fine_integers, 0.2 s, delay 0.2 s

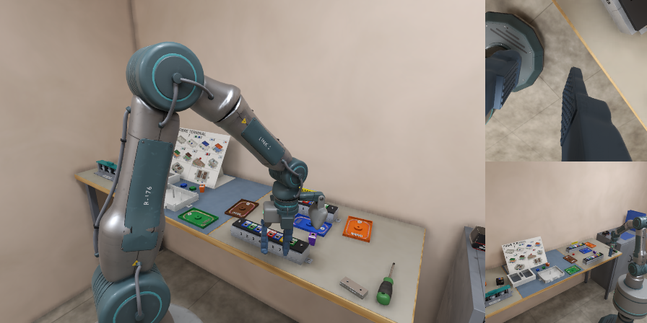R 372 -232 109, 5 2 -100, 33 -95 0, 44. Base. Camera -278 -348 597, 89 33 -32, 34 -94 0
37187,-23219,10948,-30868,-5185,-767,4383,0,0,0

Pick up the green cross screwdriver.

38553,-30232,10340,-27653,-15801,-1975,4384,-3,2,0
